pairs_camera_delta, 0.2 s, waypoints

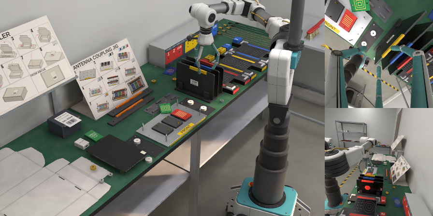R 213 -209 2451, 0 82 57, 47 -50 73, 84, tips 0 -49 200, 42 24 200, -42 24 199. Base. Camera 1368, 0 -84 -55

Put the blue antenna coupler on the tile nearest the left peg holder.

position x=+1 y=-1 z=+3 rotation rx=-0.4 ry=+0.2 rz=-0.1 grip=+1 thumb thumb_x=+0 thumb_y=+0 thumb_z=+0 index index_x=-1 index_y=+0 index_z=+0 middle middle_x=+1 middle_y=+0 middle_z=+0 | base forward=+1 left=-1 turn_left=+0.0
